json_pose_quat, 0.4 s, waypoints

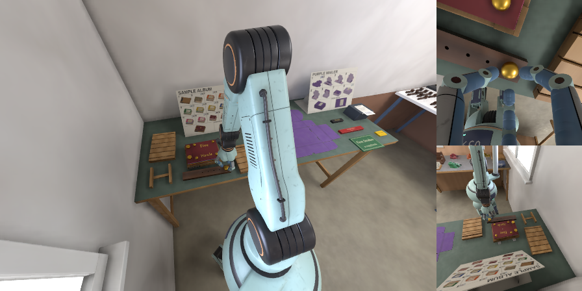R 313 -176 55, -1 0 -100, -65 -76 0, 34, tips 0 -25 147, 21 12 147, -22 12 147. Base. Head -43 50. Camera 26 157 731, 47 -45 -76, -69 -73 0
{"arm": {"position": [0.313, -0.176, 0.055], "rotation": [0.002, 0.937, -0.349, -0.003], "gripper": 0.034, "thumb": [0.000, -0.025, 0.147], "index": [0.021, 0.012, 0.147], "middle": [-0.022, 0.012, 0.147]}, "base": [0.000, 0.000, 0.000], "head": [-0.757, 0.865]}

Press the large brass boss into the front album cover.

{"arm": {"position": [0.311, -0.176, 0.051], "index": [0.022, 0.012, 0.147], "middle": [-0.021, 0.012, 0.146]}, "head": [-0.755, 0.865]}
